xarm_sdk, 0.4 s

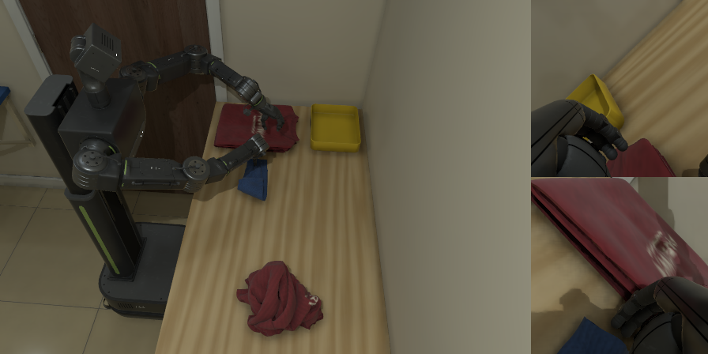R 513 195 14, 0 -2 -100, -7 100 -2, 36, tips 12 15 104, 18 63 105, 3 63 105, -11 63 102, -23 65 92. L 575 264 133, 0 0 -100, -100 0 0, 37, tips 13 -15 104, 17 -64 105, 3 -64 105, -10 -64 103, -23 -67 91. Base. Camera 641 -968 1265, -5 65 -76, 100 8 1
right.set_servo_cartesian([513.0, 195.3, 14.0, -179.1, 0.0, -176.2])
right.set_gripper_position(381)
right.move_thumb(11.9, 14.8, 104.0)
right.move_index(17.7, 63.5, 105.1)
right.move_middle(3.4, 63.5, 105.0)
right.move_ring(-10.9, 63.5, 101.8)
right.move_little(-23.4, 65.2, 91.6)
left.set_servo_cartesian([574.8, 263.6, 133.0, -179.8, -0.1, -90.2])
left.set_gripper_position(389)
left.move_thumb(12.8, -14.6, 104.2)
left.move_index(17.3, -64.0, 105.4)
left.move_middle(3.0, -64.3, 105.1)
left.move_ring(-10.4, -64.5, 102.6)
left.move_little(-22.8, -66.6, 91.4)
base.move(0.0, 0.0, 0.0)

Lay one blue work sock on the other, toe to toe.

right.set_servo_cartesian([514.1, 189.1, 10.9, -179.1, 0.0, -176.2])
right.set_gripper_position(276)
right.move_thumb(12.9, 19.7, 104.0)
right.move_index(17.7, 59.3, 105.1)
right.move_middle(3.4, 57.5, 105.0)
right.move_ring(-10.9, 58.0, 101.8)
right.move_little(-23.4, 58.7, 91.6)
left.set_servo_cartesian([575.3, 263.8, 132.7, -179.8, 0.0, -90.2])
left.set_gripper_position(392)
left.move_thumb(12.7, -14.7, 104.1)
left.move_index(17.3, -63.8, 105.4)
left.move_middle(3.5, -64.6, 104.5)
left.move_ring(-10.9, -64.8, 102.9)
left.move_little(-22.8, -65.8, 91.7)
